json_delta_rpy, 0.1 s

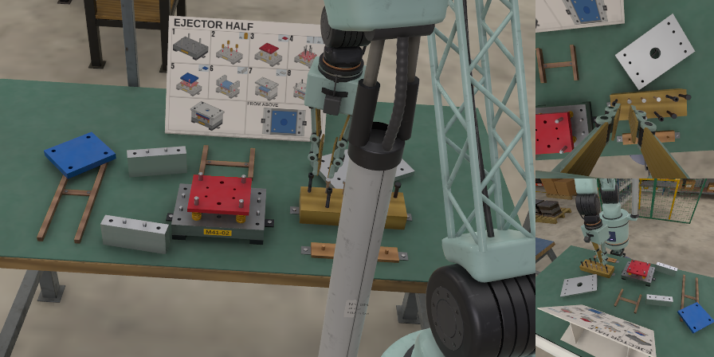R 611 192 133, -1 2 -100, -22 -98 -2, 21. Base. Camera -619 326 1069, 78 -1 -63, 3 -100 5

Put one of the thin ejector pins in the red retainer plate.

{"arm": {"position": {"x": 3.4, "y": -12.1, "z": -0.6}, "rotation": {"roll": 0.0, "pitch": 0.0, "yaw": -0.6}}}
